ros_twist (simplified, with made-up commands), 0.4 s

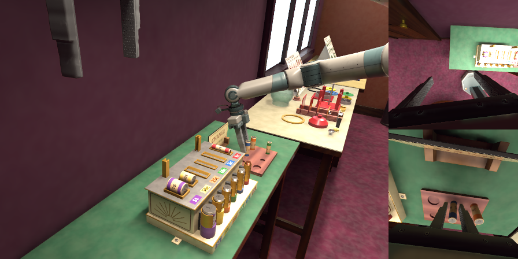R 577 -460 39, -33 7 -94, -20 -98 0, 36. L 686 374 585, 0 0 -100, 0 -100 0, 128. Base. Camera 431 725 673, 29 -86 -43, -94 -33 4

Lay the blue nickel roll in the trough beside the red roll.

right_twist: {linear: {x: 0.000, y: 0.000, z: 0.000}, angular: {x: 0.00, y: 0.01, z: 0.00}}
right_gripper: {position: 0.000}
left_twist: {linear: {x: 0.000, y: 0.000, z: 0.000}, angular: {x: 0.00, y: 0.00, z: 0.00}}
left_gripper: {position: 0.128}
cmd_vel: {linear: {x: 0.000, y: 0.000}, angular: {z: 0.000}}
